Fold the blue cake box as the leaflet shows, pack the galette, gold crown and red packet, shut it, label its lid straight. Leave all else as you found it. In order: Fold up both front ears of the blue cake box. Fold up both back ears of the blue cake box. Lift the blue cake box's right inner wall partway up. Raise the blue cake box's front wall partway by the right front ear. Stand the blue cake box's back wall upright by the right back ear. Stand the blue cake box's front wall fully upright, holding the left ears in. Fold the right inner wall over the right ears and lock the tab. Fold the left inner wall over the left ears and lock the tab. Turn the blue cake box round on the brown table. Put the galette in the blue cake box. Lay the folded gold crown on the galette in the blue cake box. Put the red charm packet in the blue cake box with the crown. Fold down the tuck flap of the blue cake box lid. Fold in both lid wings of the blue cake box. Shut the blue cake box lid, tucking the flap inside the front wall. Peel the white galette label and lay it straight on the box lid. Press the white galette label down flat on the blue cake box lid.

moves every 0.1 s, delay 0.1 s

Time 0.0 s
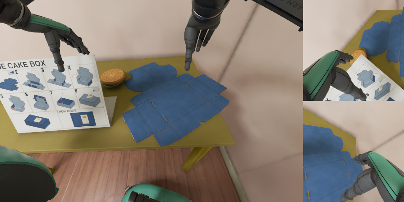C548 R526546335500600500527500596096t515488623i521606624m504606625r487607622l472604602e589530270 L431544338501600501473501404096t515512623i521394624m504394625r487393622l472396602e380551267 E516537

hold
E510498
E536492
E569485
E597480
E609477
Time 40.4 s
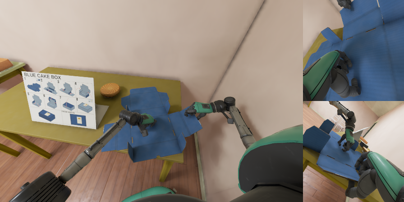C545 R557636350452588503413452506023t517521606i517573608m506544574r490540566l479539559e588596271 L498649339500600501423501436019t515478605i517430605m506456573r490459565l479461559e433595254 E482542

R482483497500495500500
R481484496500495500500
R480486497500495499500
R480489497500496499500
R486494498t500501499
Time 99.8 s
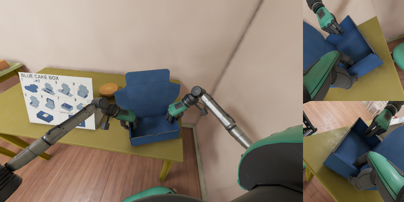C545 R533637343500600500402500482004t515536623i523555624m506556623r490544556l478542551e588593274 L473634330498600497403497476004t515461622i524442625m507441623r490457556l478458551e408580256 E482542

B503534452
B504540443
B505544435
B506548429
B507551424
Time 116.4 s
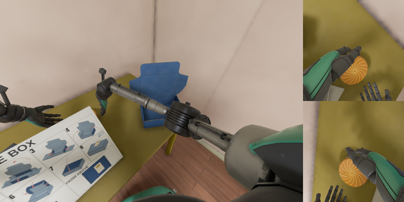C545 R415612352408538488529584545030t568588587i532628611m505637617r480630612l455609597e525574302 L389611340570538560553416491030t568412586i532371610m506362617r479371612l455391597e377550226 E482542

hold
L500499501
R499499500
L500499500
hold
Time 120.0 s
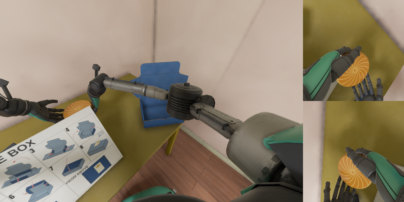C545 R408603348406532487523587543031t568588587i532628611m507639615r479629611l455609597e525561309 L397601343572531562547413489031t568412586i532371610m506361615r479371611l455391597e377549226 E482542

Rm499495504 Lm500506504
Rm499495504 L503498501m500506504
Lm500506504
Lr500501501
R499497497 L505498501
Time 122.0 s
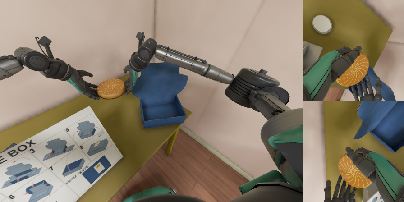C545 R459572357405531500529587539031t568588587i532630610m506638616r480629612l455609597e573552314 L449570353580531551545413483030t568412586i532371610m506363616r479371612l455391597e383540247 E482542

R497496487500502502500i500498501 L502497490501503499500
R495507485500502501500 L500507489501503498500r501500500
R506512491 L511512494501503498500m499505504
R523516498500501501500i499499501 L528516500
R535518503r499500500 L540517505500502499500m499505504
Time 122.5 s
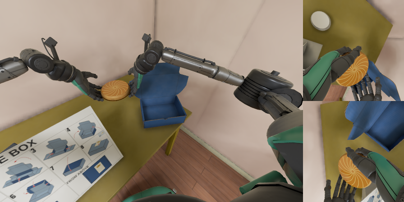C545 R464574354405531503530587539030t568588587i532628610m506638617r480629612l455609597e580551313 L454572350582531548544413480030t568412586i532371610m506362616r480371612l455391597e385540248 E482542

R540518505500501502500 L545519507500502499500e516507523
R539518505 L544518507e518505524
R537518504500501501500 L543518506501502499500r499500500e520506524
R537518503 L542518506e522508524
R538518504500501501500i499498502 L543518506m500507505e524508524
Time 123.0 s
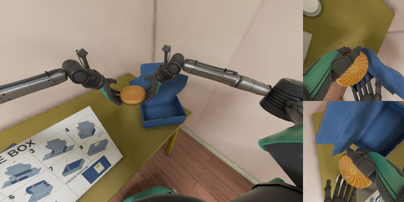C545 R484584357405531506531587538031t568588587i532629610m506638617r479629612l455609597e595552303 L475582353583531546544413479031t568412586i532371610m505362616r479371611l455391597e392543258 E482542

R539518505 L544518507500501498500
R539517505500501501500r501500500 L545518507500502499500
R539518504 L544518506501502499500
R538518504500501501500 L543518506
R538518504i499498501 L543518506501502498500m501508505e532510518
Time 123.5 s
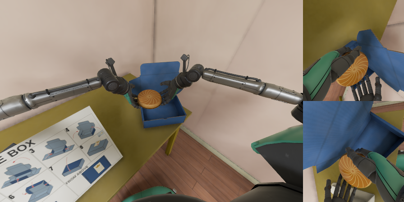C545 R506594360405531508531587537031t568588587i532629611m506638617r479630612l455609597e607550292 L496592357584531544543413479031t568412586i532371610m505362616r479371611l455391597e405547270 E482542

R538518504500501501500 L543518507e534508517
R537518504 L543517506500501499500
R525512503 L531512504500501499500
R510504501 L515504501
hold
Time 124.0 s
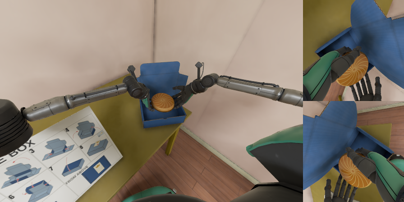C545 R523602362405530510532587537030t568588587i532628610m506638617r479630612l455609597e613546284 L513600360585531542543412478030t568412586i532371610m506363617r479371611l455391597e420552278 E482542

Lm499506504
hold
R497499499500500501500
Rr500499500
R497504501 L503504503
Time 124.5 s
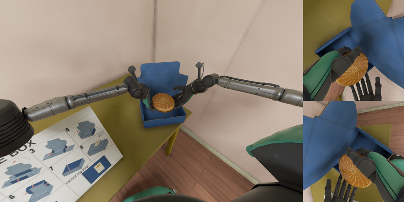C545 R523602362405531510532587537030t568588587i532628610m506638617r479630612l455609597e614546284 L513600360585531542543412478030t568412586i532371610m505363617r479371611l455391597e421552278 E482542

R496511505 L502511507
R495518508 L501518509m500505504
R495521508r500501500 L501521509
R496524505499499501500 L502524506
R497527501e493508507 L503527503m500507504r501500500e510512499
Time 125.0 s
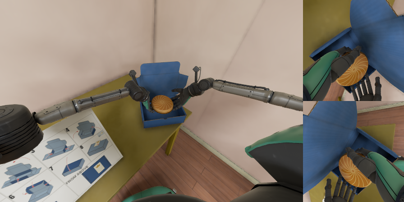C545 R523610366405531510532587537030t568588587i532628610m506638617r479630611l455609597e612550286 L513608363585531542543412478031t568412586i532371610m505362616r479371611l455391597e424556278 E482542

R497529499 L503528500e509512499
R497527499 L503526499e509513498
R497523498 L502523499e507512497
R497516499m499496502 L503517500
R498512499500500499500 L502512499500500501500
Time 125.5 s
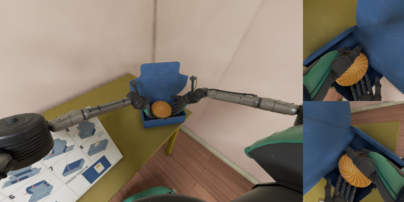C545 R522624366405531510532588536030t568588587i532628610m506638617r479630611l455609597e608555289 L513622364585531542543412478030t568412586i532371610m505363617r480371611l455391597e428562277 E482542

R499508499501500495500r500499500 L501507500499500504500
R501505500501499493500m500497502 L499504500498500506500m501505504
R502503500501499492500 L498502500498500508500
R503502501501500491500i500501499m501499501 L497502500498500508500m501501501
R502502501501500491500i501501499m501502500r499503498 L497502500498500508500
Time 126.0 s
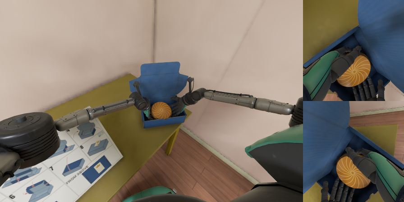C545 R523627366409540510541583538028t568588587i531627611m505634618r480627613l455609597e607556291 L513626364582540541551416480028t568412586i532371610m506367620r480371611l455391597e432562278 E482542

R502503501500500490500m501503499r499504498 L498503500497500510500m500499499
R501504501501500488500m500502499r499504498 L498503500497500513500m500497498e516498504
R501503501501500489500m500502498r499504497 L499502501497500511500m499496497
R501502500
hold
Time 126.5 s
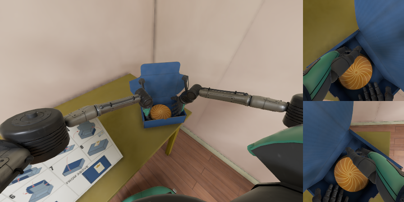C545 R524629367418556510555574539030t568588587i532628610m506637617r479629612l455609597e605556293 L511628364573556539565426484030t568412586i532371610m506363617r480371611l455391597e438560280 E482542

Rr499503498 L499500500
hold
hold
R502489500 L500489499e494501499
R503477501500500501500 L499477499501500499500e489500499
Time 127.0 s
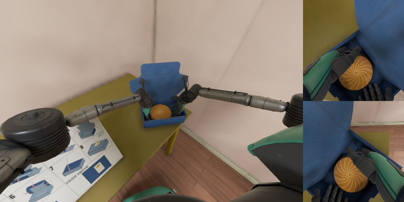C545 R524629367418556510555574539030t568588587i532628610m506638616r479630611l455609597e605556293 L511628364573556539565426484030t568412586i532371610m505363617r480371611l455391597e439560280 E482542

R503466501500500502500r500499500 L498467500501500498500
R502461500500500503500r500498501 L498462500
R500456499501498502500r501498501 L495456499501502499500
R497453498504493500500 L490453498501505500500
R487454493510482494500 L476455495501512507500
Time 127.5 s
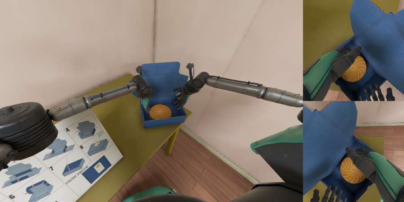C545 R525610367416554509553575541030t568588587i532628610m506638616r479630611l455609597e609550290 L509608363575554539563425482030t568412586i532371610m505363617r480371611l455391597e431556280 E482542

R477459487517472489500 L462458493501519514500e470470497
R470461484521465485500 L453461491502525519500e468466494
R467462483523463484500 L449462490502527521500
R466462482524462483500e491493512 L449462490502528522500
R466464480524461483500e489492514 L450463490501528522500
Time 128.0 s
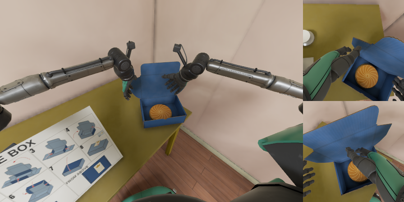C545 R513589359432573488530542585030t568588587i532628610m506638616r480629611l455609597e609546292 L487588358566574514570446454030t568412586i532371610m505363617r480371611l455391597e417541277 E482542

R466463480524461483500 L450463490501528522500
R466464479523461483500 L450464489502527522500
R466463479524462483500 L450464489502527521500
R466464478524462483500 L450464488501527522500e480474481
R466464477524462483500 L451464488501527522500
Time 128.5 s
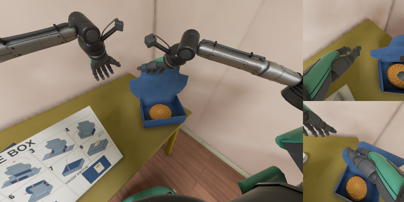C545 R496571348468594491469499595030t568588587i532628610m506638616r480629611l455609597e601542300 L460569351532594492555474420030t568412586i532371610m505363617r480371611l455391597e404528270 E482542

R469467478522464484500 L455466488502526520500
R481479486514477490500 L472479492501517513500
R493492496 L490492497
R500499501500499500500
hold
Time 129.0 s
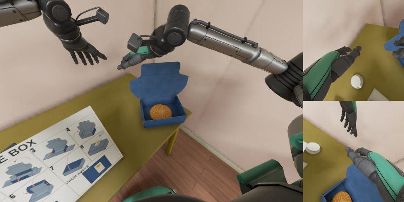C545 R487560341487599508433486572030t568588587i532628610m506638616r480629611l455609597e592538308 L444558347506599488533487407030t568412586i532371610m505363617r480371611l455391597e398520262 E482542

R501500500
hold
L499500499
R500501499
hold
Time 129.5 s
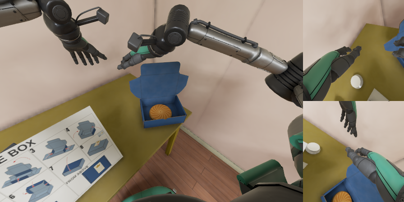C545 R487560341487599507433486573030t568588587i532628610m506638616r480629611l455609597e592538307 L444559347506599488533487407030t568412586i532371610m505363617r480371611l455391597e397520262 E482542

R501500500
hold
hold
Rt502498502i499500501m500498501
Rt506479514i494495505m499477510r501491506l500498501
Rt495447531i488486510m498433504r505453510l505482508
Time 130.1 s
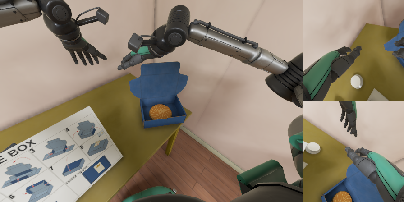C545 R487560341487599507433486573031t570586588i531628611m506636617r480629611l455609597e592538307 L444559347506599488533487407030t568412586i532371610m505363617r480371611l455391597e397520262 E482542

Rt464419535i487480511m500416475r509418485l518444500
Rt444424522i490483508m501436451r509426455l523434473
Rt457450506m503472458r505461447l515454458
Rt475476497l509485467
Rt491491497m500498493
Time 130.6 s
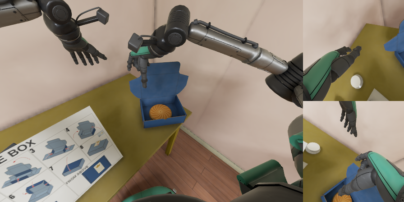C545 R487560341487599507433486573067t523494625i516607623m506544580r490540572l477539569e592538307 L444559347506599488533487407030t568412586i532371610m505363617r480371611l455391597e397520262 E482542

Rt494497499m500500496r500500497l501500494
Rl501500498 Lt501501501i500501501
Rl501500498 Lt508515509i498505505m500503502r500505503
Rl500500499 Lt501544527i496511509m501512506r503536511l504515507
Lt474574537i493519512m501521508r508577493l515550504
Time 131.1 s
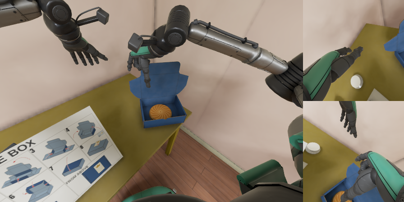C545 R487560341487599507433486573072t515488623i516606623m506544575r490540566l479538561e592538307 L444559347506599488533487407036t573420592i531374613m505364618r480374613l455391597e397520262 E482542

Lt445578528m501522507r510579459l522565480
Lt448557511i496512506m500519503r507548446l518551460
Rl500500499 Lt468531498l513520463
Lt487513496
Lr500499497l500500494
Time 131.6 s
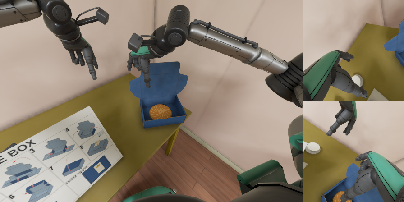C545 R487560341487599507433486573072t515488623i516606623m506544575r490540566l478539560e592538307 L444559347506599488533487407096t519509624i524394624m506393625r490460569l479462565e397520262 E482542

Lr500500498l500499496
Lt499501500l501500498
Ll501500498
Ll500500499
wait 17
B499503501
B496508502
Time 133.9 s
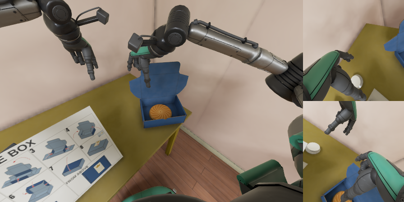C545 R487560341487599507433486573072t515488623i516606623m506544575r490540566l478539560e592538307 L444559347506599488533487407096t515512623i524394624m506394625r490460566l478461560e397520262 E482542

B493514504
L497499497 B491520506
B489525507
B486529508
B484534510
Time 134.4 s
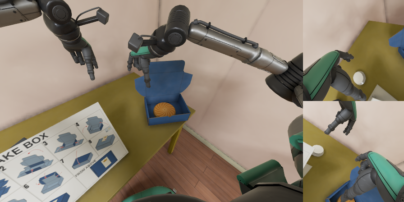C545 R487560341487599507433486573072t515488623i516606623m506544575r490540566l478539560e592538307 L444559347506599488533487407096t515512623i524394624m506394625r490460566l478461560e397520262 E482542

L500499499 B482538511
B481541512
B479544513
B478547514
B477549514
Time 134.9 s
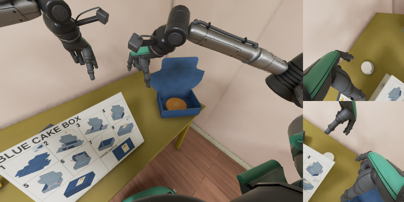C545 R487560341487599507433486573072t515488623i516606623m506544575r490540566l478539560e592538307 L444559347506599488533487407096t515512623i524394624m506394625r490460566l478461560e397520262 E482542

B476551515
B475552515
B475552515
B476551515
B477550515
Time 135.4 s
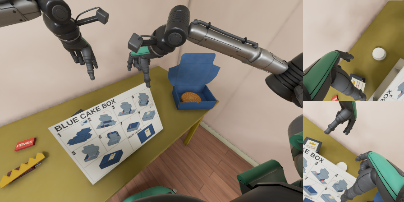C545 R487560341487599507433486573072t515488623i516606623m506544575r490540566l478539560e592538307 L444559347506599488533487407096t515512623i524394624m506394625r490460566l478461560e397520262 E482542

B477549514
B478547513
B479544512
B481540512
B483537511
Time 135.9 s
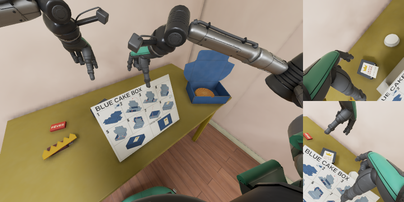C545 R487560341487599507433486573072t515488623i516606623m506544575r490540566l478539560e592538307 L444559347506599488533487407096t515512623i524394624m506394625r490460566l478461560e397520262 E482542

B485533510
B487528508
B489523507
B491518505
B494513503
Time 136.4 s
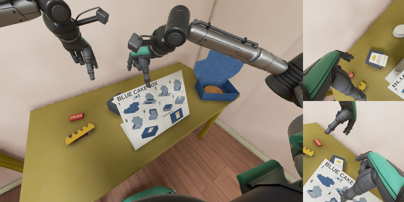C545 R487560341487599507433486573072t515488623i516606623m506544575r490540566l478539560e593538308 L444559347506599488533487407096t515512623i524394624m506394625r490460566l478461560e398520262 E482542

B497507502
hold
hold
hold
hold
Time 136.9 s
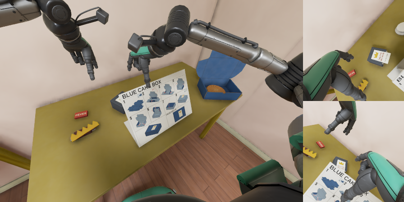C545 R487560341487599507433486573072t515488623i516606623m506544575r490540566l478539560e592538307 L444559347506599488533487407096t515512623i524394624m506394625r490460566l478461560e397520262 E482542

hold
hold
hold
hold
hold
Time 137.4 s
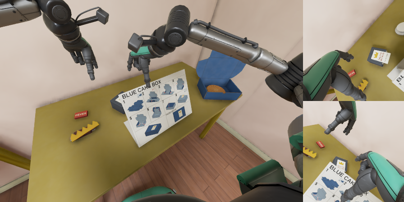C545 R487560341487599507433486573072t515488623i516606623m506544575r490540566l478539560e592538307 L444559347506599488533487407096t515512623i524394624m506394625r490460566l478461560e397520262 E482542

hold
hold
hold
hold
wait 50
R479511495t500502501i499491502 L481511509501500500500t500492502i500507502m500503500
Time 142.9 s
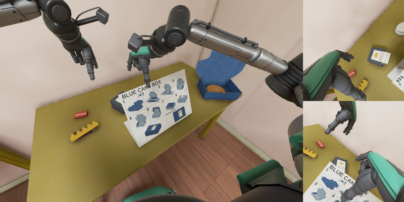C545 R487560341487599507433486573072t515488623i516606623m506544575r490540566l478539560e592538307 L444559347506599488533487407096t515512623i524394624m506394625r490460566l478461560e397520262 E482542

R457522490500499499500t500508501i499485502 L461523518502500501500t500486502i500512502m500508500
R445527488t500512501i500483497 L450530523502500501500t500484501i500514501m500512500
R444527489500499499500t500513501i500487492 L450530523502500501500t500488500i500511500m500512500
R447527489500499499500i500489485e451509514 L452529522502500501500t500492500i500509500m500512500
R450527488i500493488e451508510 L455528521503500501500t500496500i500503500m500505500
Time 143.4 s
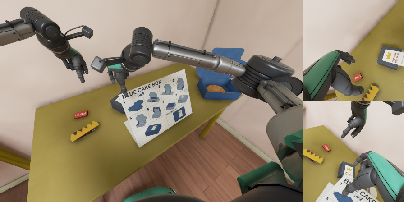C545 R465572336489599506431488572047t515502627i515585619m506544575r490540566l478539560e575543315 L424571357505599490534489406071t515495625i523410626m506407625r490460566l478461560e395527260 E482542

R452528489501499500500t500501497e453510506 L459528518503500501500i500503500m500505500
R455531491t500505493i501498496e456512503 L463532515503500501500t500496500i500498500m500501500
R459533494501499499500t500510486 L468534511503500501500t500489500i500502500m500504500r500500498l501499498
R463535496t501512489i500498499 L473536507t500500499i500499500m500501500r499500500l501500500
R467537498t500512500i501491498m500500497r500500498l501501498 L480536501502500501500t500495499i500504499m500505499r500500499l500500499e497513496
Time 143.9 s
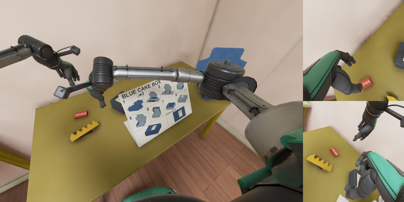C545 R441587331491599507430489570033t516512615i516578608m506544575r490540566l478539560e551548318 L403587366504600494534493406057t515486625i523414626m506414625r490460565l479461559e394535261 E482542

R472539500500499500500t499497500i500501500m500500499r499500500l501500500 L485538497502500501500t500506500i500501500m501500500r500500501l500500501e496512494
R474540501t500499495i500501500r500500501 L488539495502500501500
R475541502501499500500t500498492i499505501m500500501r500500501l500500501 L488540494502500501500i500499500m500498500
R475542502m500500501 L489540494502500501500
R475542502500499499500t500500497i500501500e472514486 L489540494
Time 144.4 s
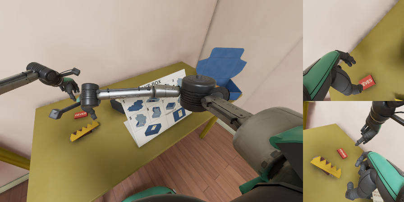C545 R426608331492599507429489569030t516516609i516577608m506544574r490540566l479539560e535557314 L395608364502600497533497406061t515491625i523415626m506414625r490460566l479461559e392543259 E482542

R475542502e470513484 L489540494502499501500
R475541503t500500499e469514481 L489540494
R475542502501500500500e467515477 L489540494502500501500
R477538502501499500500 L489537495
R486524502 L493524496
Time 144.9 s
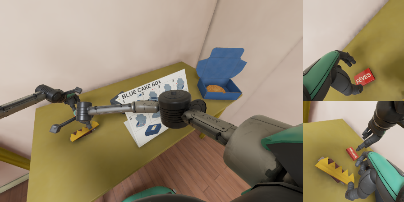C545 R412630332493600506428491568030t516516607i516578608m506544574r490540566l479539560e518564304 L389629362501600500534500406062t515491625i523415625m506414625r490460566l479461560e393552258 E482542

R496509501
R501501501
hold
hold
hold
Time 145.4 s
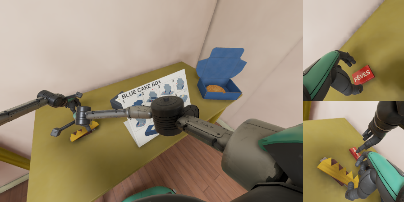C545 R410634332493600507427490568030t516516607i516578608m506544574r490540566l479539560e513567300 L388633361501600501534500406062t515491625i523415625m506414625r490460566l479461560e394556258 E482542

R500500501
R500500501
R500500501
hold
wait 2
R501509500 L500509501
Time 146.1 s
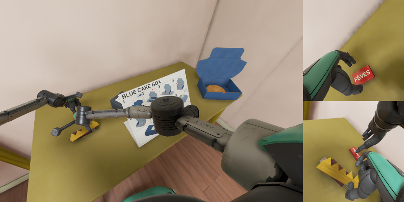C545 R410635333493600507427490568030t516516607i516578608m506544574r490540566l479539560e513567300 L388633361501600501534500406062t515491625i523415625m506414625r490460566l479461560e394555258 E482542

R502518500 L501517501
R502520500 L501520501
R501517501 L500517501
R500515500 L500516500
R500514499e494508489 L500514499501500500500
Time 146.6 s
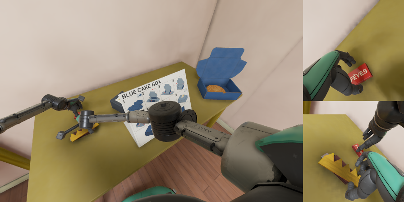C545 R410642333493600507428490568030t516516607i516578608m506544574r490540566l479539560e511570296 L388641362501600500534500406062t515491625i523415625m506414625r490460566l479461560e398560260 E482542

R500508499e496508492 L500508500
R500503500
R500500500 L500500500
hold
Rt500502499i500497500 Lt500497500i500503500m500503500
